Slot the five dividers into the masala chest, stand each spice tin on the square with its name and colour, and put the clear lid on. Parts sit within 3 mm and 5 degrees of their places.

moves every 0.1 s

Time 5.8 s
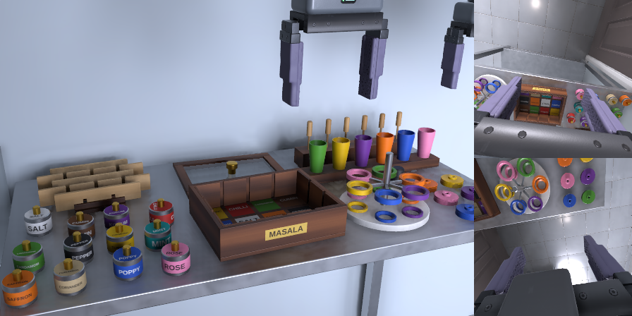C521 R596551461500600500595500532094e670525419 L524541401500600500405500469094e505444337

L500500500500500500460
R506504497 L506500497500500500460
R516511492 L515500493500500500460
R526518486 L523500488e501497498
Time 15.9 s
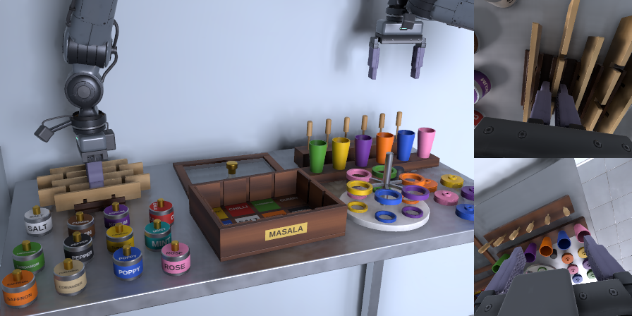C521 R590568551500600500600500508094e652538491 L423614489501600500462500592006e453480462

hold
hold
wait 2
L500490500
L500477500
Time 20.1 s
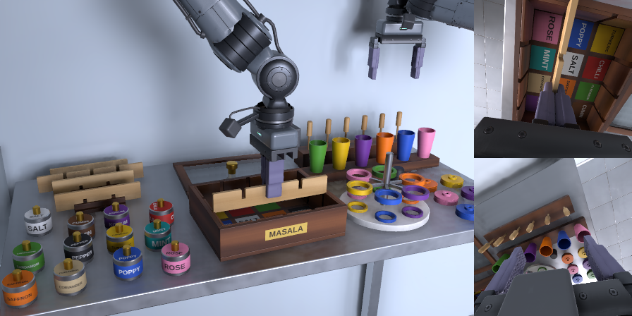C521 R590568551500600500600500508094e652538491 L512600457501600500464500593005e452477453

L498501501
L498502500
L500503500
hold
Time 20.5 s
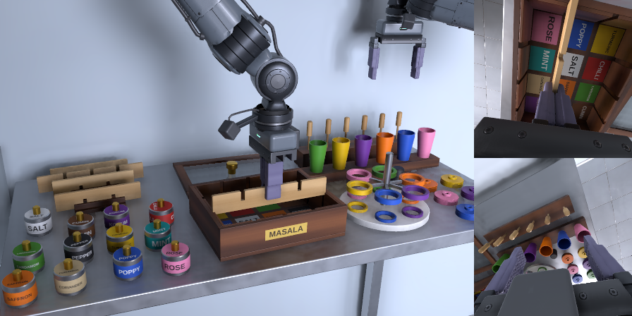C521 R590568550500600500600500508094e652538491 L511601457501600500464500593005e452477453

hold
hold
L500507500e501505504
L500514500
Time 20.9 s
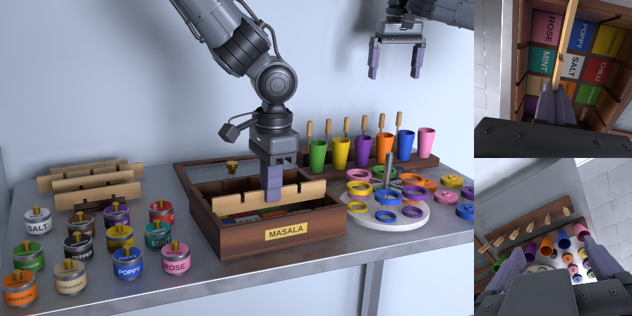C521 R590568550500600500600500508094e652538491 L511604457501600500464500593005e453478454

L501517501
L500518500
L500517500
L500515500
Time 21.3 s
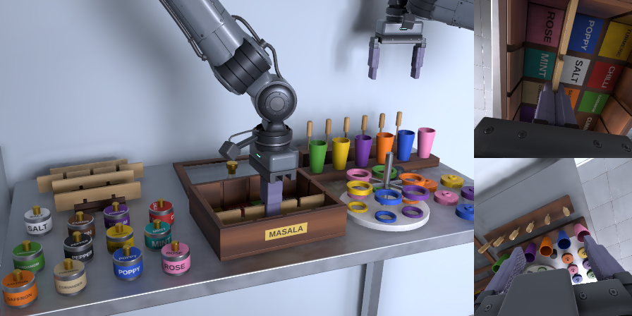C521 R590568550500600500600500508094e652538491 L511610457501600500464500593005e455485454

L500510500
L500505500
hold
hold
hold
L500500500500500500517
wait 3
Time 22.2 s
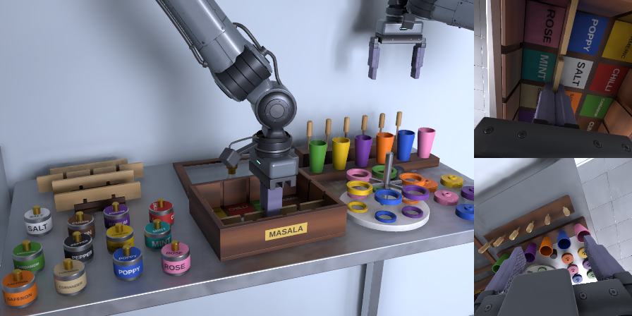C521 R590568551500600500600500508094e652538491 L512613457501600500464500593005e456487454

hold
hold
hold
hold
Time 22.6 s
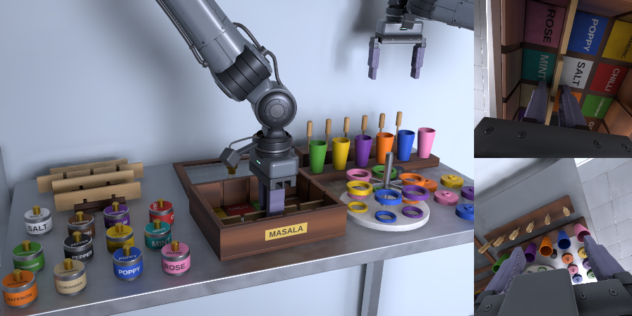C521 R590568551500600500600500508094e652538491 L512613457501600500464500593022e456487454

L500493500
L499481500
L497468501500500500518
L494458503
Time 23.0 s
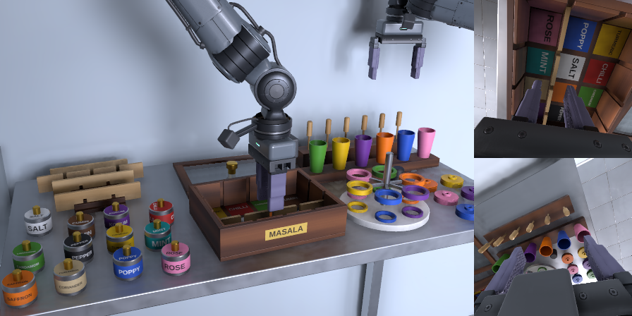C521 R590568550500600500600500508094e652538491 L511603457501600500464500593040e453480454

L483462508
L468475515
L458488520
L454496521
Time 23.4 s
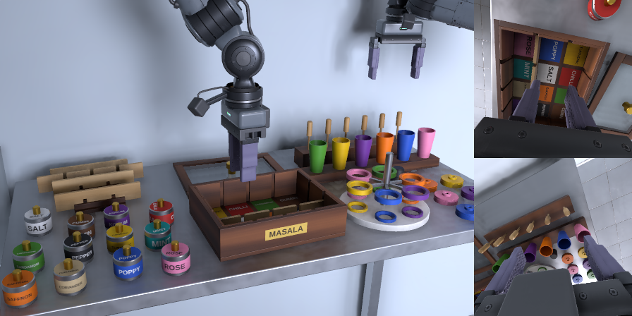C521 R590568551500600500600500508094e652538491 L496593464501600500464500593040e450463455

L453499522
L453500522
L453500522
L453499521
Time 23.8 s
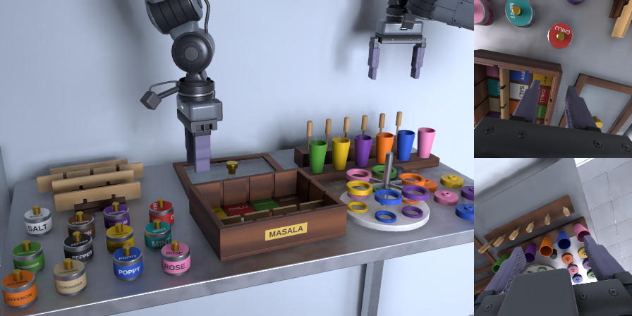C521 R590568550500600500600500508094e652538491 L475593474501600500464500593040e449454455

L453499522500499501500
L453500522
L453500522
L453499522
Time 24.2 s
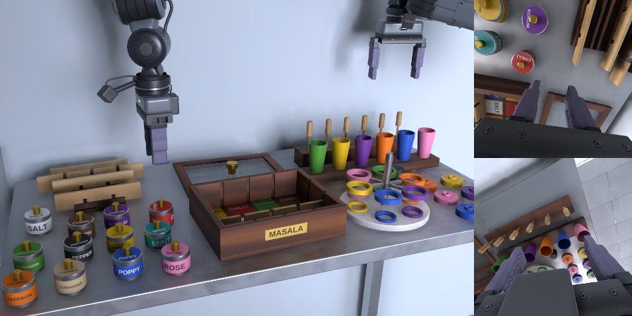C521 R590568551500600500600500508094e652538491 L454593483500600500463500593040e449453456

L453499522
L454500522
L454500522
L453500522
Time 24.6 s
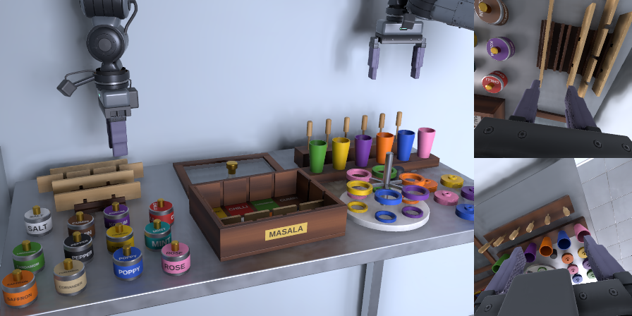C521 R590568550500600500600500508094e652538491 L433593492500600500463500593040e449457457

L453499521500499500500
L455499521
L460500519
L469500515
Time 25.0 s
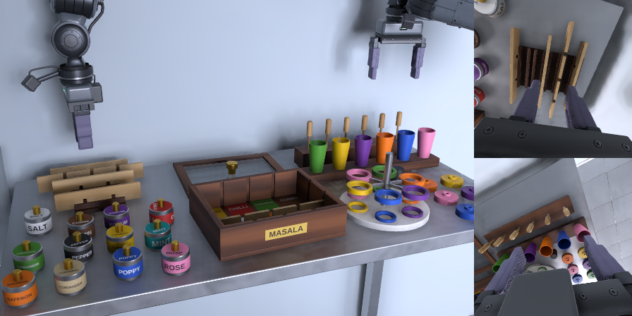C521 R590568551500600500600500508094e652538491 L414592501501600500462500593040e450468462

L480500509
hold
L498500500
hold
hold
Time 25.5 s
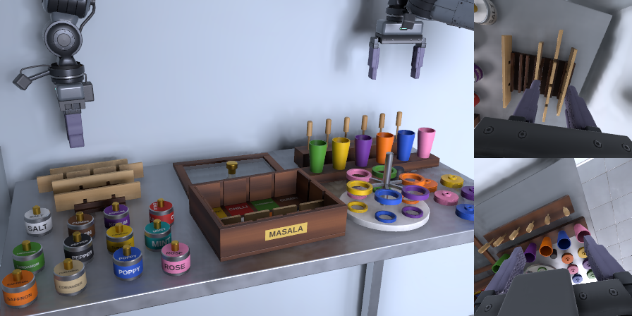C521 R590568551500600500600500508094e652538491 L411592502501600500462500593040e451472464

L507512503500500500486
L514526505
L516538505
L510542504500500501500
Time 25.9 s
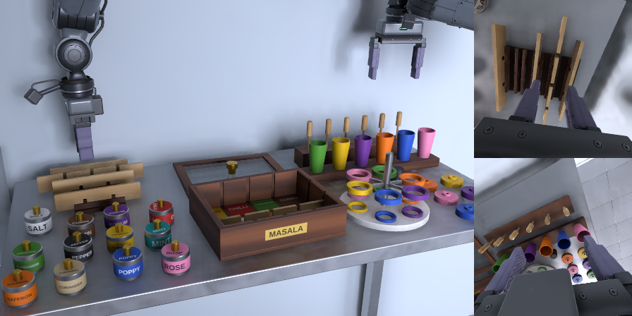C521 R590568551500600500600500508094e652538491 L415602504501600500462501593040e453480467

L505535502
L502524501
L499512500
L500504500
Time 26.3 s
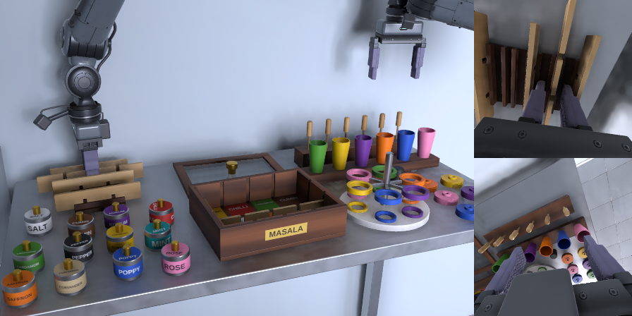C521 R590568551500600500600500508094e652538491 L417614505500600500462500593026e457490471

hold
L499499500500500500474
L500500500
hold
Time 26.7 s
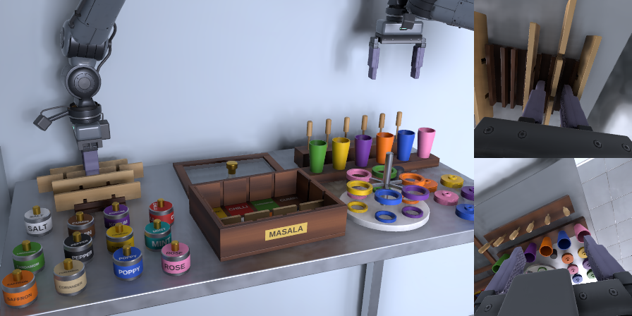C521 R590568551500600500600500508094e652538491 L417614505500600500462500593026e457490471

hold
hold
L499500500
hold
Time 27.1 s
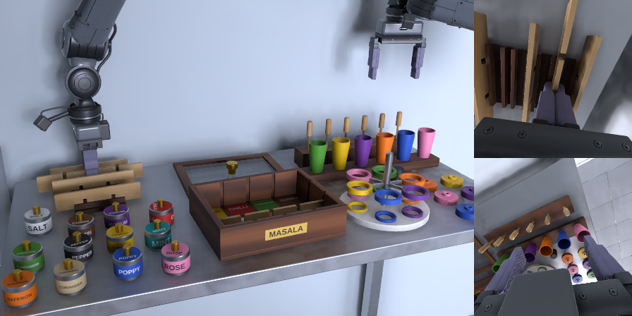C521 R590568550500600500600500508094e652538491 L417614505500600500462500593005e457490472

hold
L500489500
L500477500
L500463499
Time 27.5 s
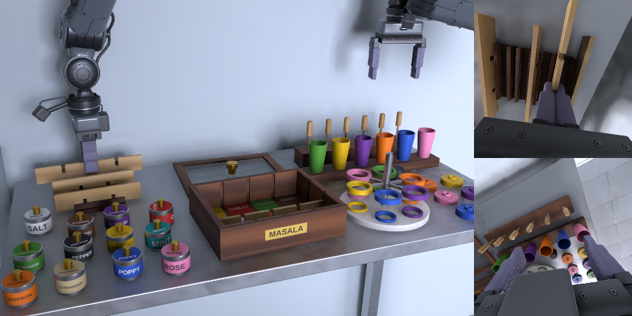C521 R590568550500600500600500508094e652538491 L417607505500600500462500593005e455485469

L505456498
L520463492
L537476486
L548489482
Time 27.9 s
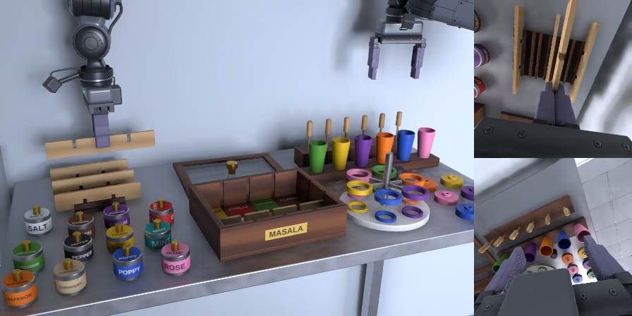C521 R590568550500600500600500508094e652538491 L428593500499600500462500593005e450466460

L551496480
L552500480
L551501480500501499500
L551500480
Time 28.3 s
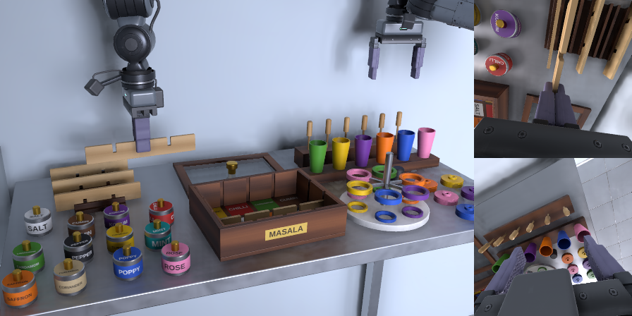C521 R590568550500600500600500508094e652538491 L448593493500600500463500593005e449457458

L550500480
L551500480
L551500480
L550500481
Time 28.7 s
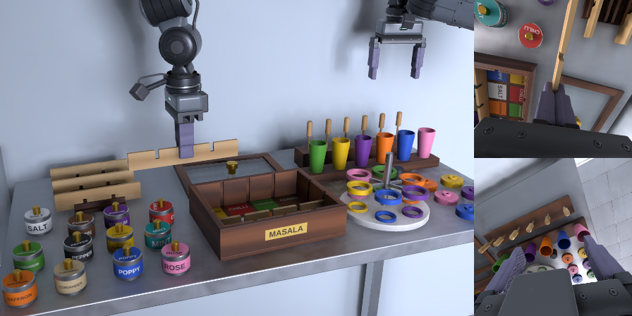C521 R590568550500600500600500508094e652538491 L470593484500600500463500593005e449455457

L550500480
L551500480500501500500
L551500480
L549501481
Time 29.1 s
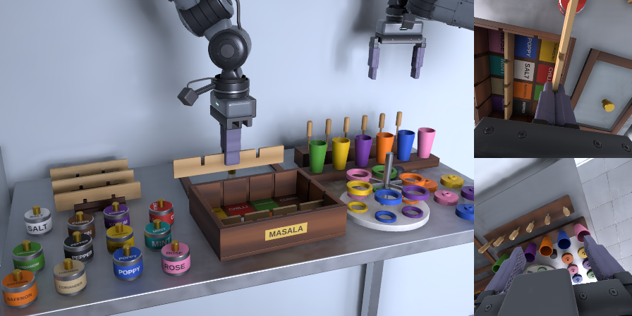C521 R590568551500600500600500508094e652538491 L496593475500600500464500593005e450462457

L544504483
L529511489
L513517495e504522502
L503512498
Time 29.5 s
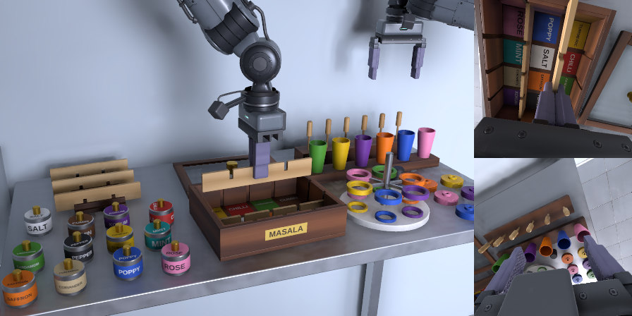C521 R590568550500600500600500508094e652538491 L506598471500600500464500593005e451473456

L500504501
hold
hold
L500503500
L500506500
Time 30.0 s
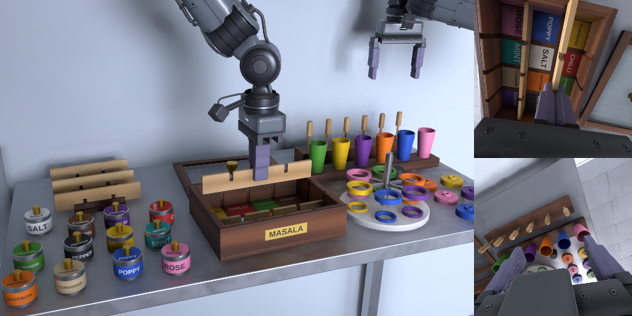C521 R590568551500600500600500508094e652538491 L506599471500600500464500593005e451474457

L500505500
L500503500
L500501498
L501501497
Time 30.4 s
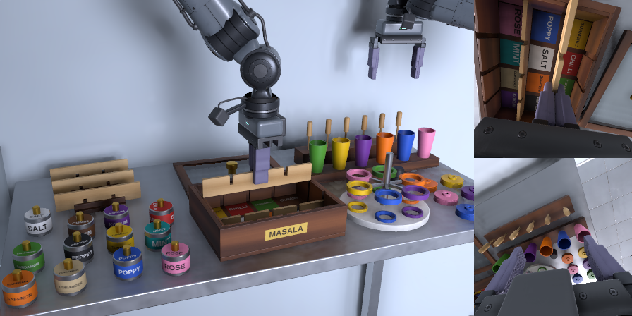C521 R590568551500600500600500508094e652538491 L506600471500600500464500593005e452475457

L501501496
L502501496
L501501499
L501501501
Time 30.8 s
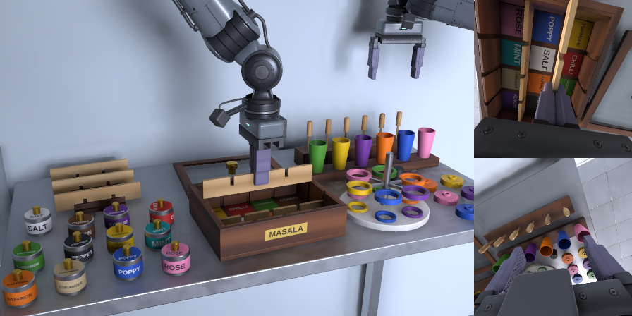C521 R590568551500600500600500508094e652538491 L507600470500600500464500593005e452475456

L500502501
L498502501
L499502500
L500502500
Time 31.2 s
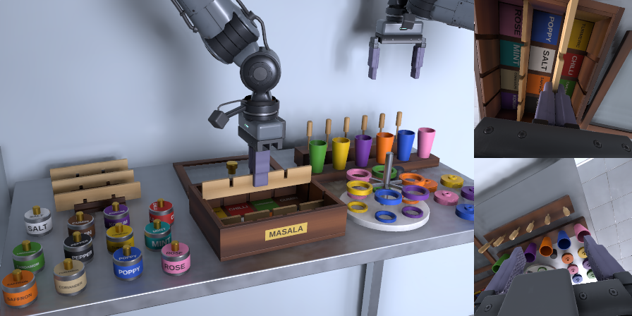C521 R590568551500600500600500508094e652538491 L506601470500600500464500593005e452476457

hold
hold
hold
L500507500
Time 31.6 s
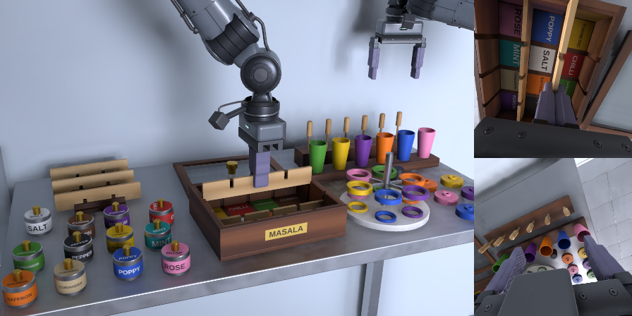C521 R590568551500600500600500508094e652538491 L506602470500600500464500593005e452476457

L500514500
L501517500
L500518500
L500518500
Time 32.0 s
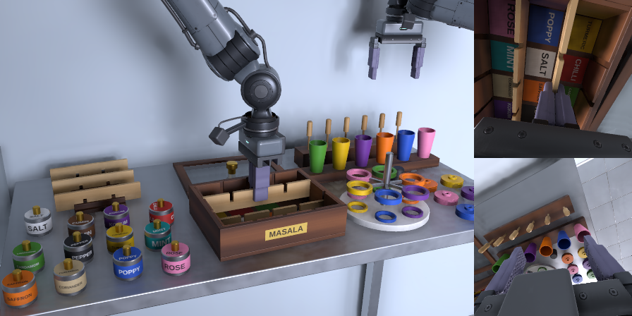C521 R590568551500600500600500508094e652538491 L507610470500600500464500593005e454482457

L500515500
L500510501
L500505500
hold
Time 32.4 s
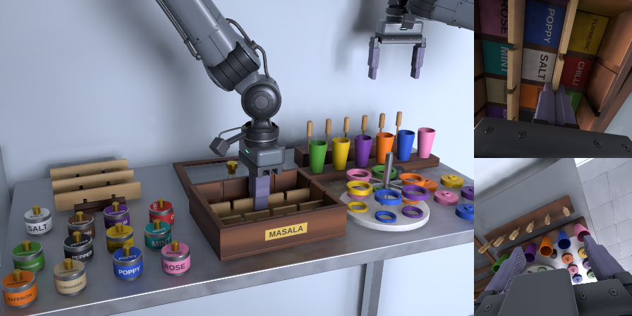C521 R590568551500600500600500508094e652538491 L507614470500600500464500593005e455486457

hold
L500501500500500500517
hold
hold
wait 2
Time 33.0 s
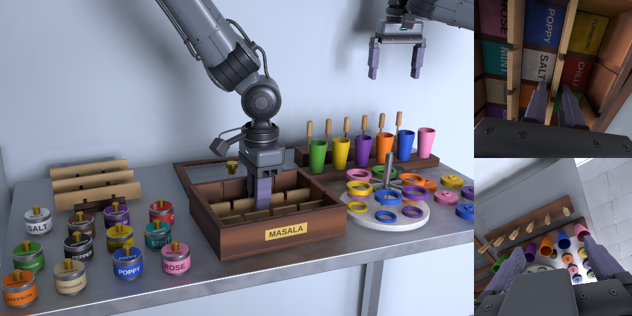C521 R590568550500600500600500508094e652538491 L507614470500600500464500593022e455486457

hold
L500492500
L500479500
L496467501500500500518
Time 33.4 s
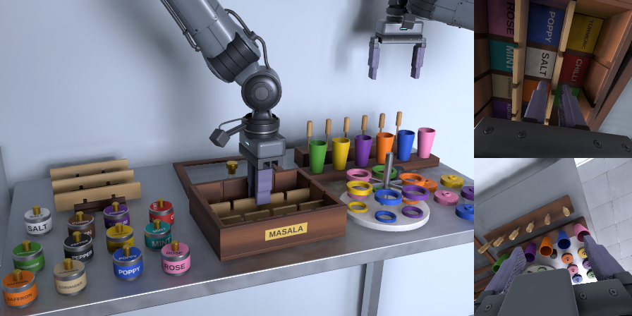C521 R590568551500600500600500508094e652538491 L507608470500600500464500593022e454483457

L492458501
L481461502
L465476503
L453489505
